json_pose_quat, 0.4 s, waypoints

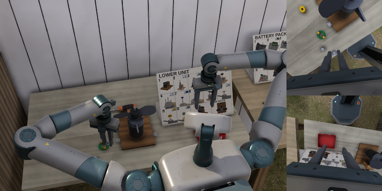R 456 -195 1108, 0 0 -100, 10 100 0, 66. L 454 291 1001, 0 0 -100, -53 -85 0, 24. Camera -557 356 2287, 69 -17 -70, -27 -96 -3
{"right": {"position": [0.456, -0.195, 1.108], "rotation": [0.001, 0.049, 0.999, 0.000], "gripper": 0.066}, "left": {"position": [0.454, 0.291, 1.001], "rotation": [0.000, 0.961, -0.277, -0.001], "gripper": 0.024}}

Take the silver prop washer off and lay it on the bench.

{"right": {"position": [0.455, -0.194, 1.108]}, "left": {"position": [0.435, 0.319, 0.893], "rotation": [-0.002, 0.923, -0.385, 0.003], "gripper": 0.000}}
